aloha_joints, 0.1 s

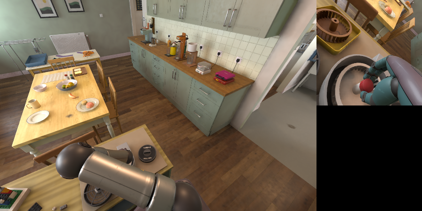R joints -45 72 -32 109 -18 -33 54, 512 129 881, -1 0 -100, 99 14 -1, 23, tips 15 26 124, 24 63 125, 6 64 125, -10 43 56, -22 42 51. Torso joints 871. Base. Camera 16 114 1765, 66 -38 -65, -49 -87 0
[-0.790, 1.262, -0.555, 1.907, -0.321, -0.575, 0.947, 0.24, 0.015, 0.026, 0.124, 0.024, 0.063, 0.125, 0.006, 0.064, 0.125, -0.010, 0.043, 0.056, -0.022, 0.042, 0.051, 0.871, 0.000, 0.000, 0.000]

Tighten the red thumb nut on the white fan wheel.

[-0.986, 1.307, -0.617, 1.836, 0.165, -0.153, 1.124, 0.07, 0.016, 0.036, 0.122, 0.023, 0.058, 0.124, 0.006, 0.060, 0.123, -0.011, 0.043, 0.056, -0.021, 0.041, 0.051, 0.870, 0.000, 0.000, 0.000]
